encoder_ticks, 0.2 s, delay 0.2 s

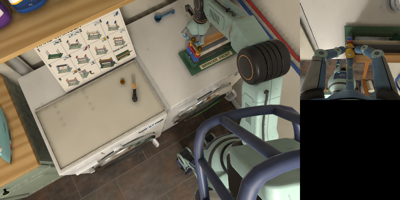R joints 13 25 86 2 62 108, 519 -118 199, 0 0 -100, -53 -85 0, 28, tips 0 -21 145, 19 11 146, -19 11 145. Torso joints 287. Base. Camera 125 349 1125, 25 -15 -96, -51 -86 0
2195,2334,3027,2070,2752,3278,28,0,-21,145,19,11,146,-19,11,145,287,0,0,2048

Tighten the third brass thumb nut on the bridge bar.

2197,2334,3026,2075,2754,2688,34,0,-24,146,21,12,147,-21,12,146,287,0,0,2048
